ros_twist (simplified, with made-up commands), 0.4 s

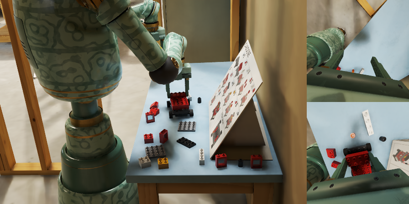R 372 -31 803, 0 0 -100, 94 -34 0, 63. L 380 220 895, 0 1 -100, 100 0 0, 83. Base. Camera -234 -1321 1440, 33 85 -42, 92 -39 -8

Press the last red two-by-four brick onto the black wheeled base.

right_twist: {linear: {x: 0.000, y: -0.007, z: -0.013}, angular: {x: 0.00, y: 0.00, z: 0.00}}
right_gripper: {position: 0.053}
left_twist: {linear: {x: 0.000, y: 0.000, z: 0.000}, angular: {x: 0.00, y: 0.00, z: 0.00}}
left_gripper: {position: 0.083}
cmd_vel: {linear: {x: 0.000, y: 0.000}, angular: {z: 0.000}}
